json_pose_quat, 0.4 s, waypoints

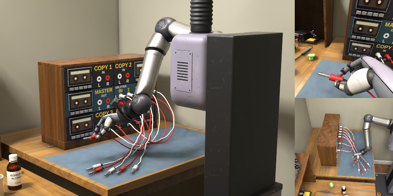R 448 87 897, 20 64 -75, 96 -26 3, 2, tips 13 28 104, 16 49 106, 6 37 54, -9 35 48. Base. Camera -802 1023 1334, 71 -68 -19, -69 -72 0
{"arm": {"position": [0.448, 0.087, 0.897], "rotation": [0.205, -0.739, -0.572, -0.292], "gripper": 0.002, "thumb": [0.013, 0.028, 0.104], "index": [0.016, 0.049, 0.106], "middle": [0.006, 0.037, 0.054], "ring": [-0.009, 0.035, 0.048]}, "base": [0.000, 0.000, 0.000]}

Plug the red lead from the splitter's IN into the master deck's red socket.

{"arm": {"position": [0.480, -0.001, 0.943], "rotation": [0.076, -0.868, -0.354, -0.339], "gripper": 0.000, "thumb": [0.018, 0.054, 0.093], "index": [0.018, 0.024, 0.093], "middle": [0.005, 0.038, 0.053], "ring": [-0.009, 0.036, 0.047]}}
